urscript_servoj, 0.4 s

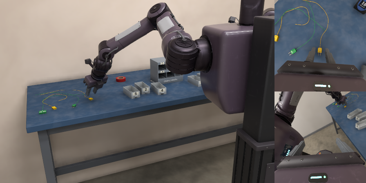R joints 58 63 -35 131 -62 41 -83, 328 -46 257, -21 85 -48, 93 2 -37, 110. L joints 112 -5 126 91 36 -8 33, 577 534 46, 49 30 -82, 53 -85 0, 34. Torso joints 643. Camera -763 524 530, 92 -16 -35, -19 -98 -4
servoj([1.0192, 1.1066, -0.6090, 2.2938, -1.0824, 0.7163, -1.4544]) # right
rq_move(0) # right
servoj([1.9613, -0.0795, 2.1929, 1.5961, 0.6316, -0.1367, 0.5766]) # left
rq_move(177) # left
set_torso([0.643])

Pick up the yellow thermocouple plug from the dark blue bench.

servoj([1.9057, -0.0612, 2.2180, 1.5738, 0.6008, -0.1783, 0.5905]) # left
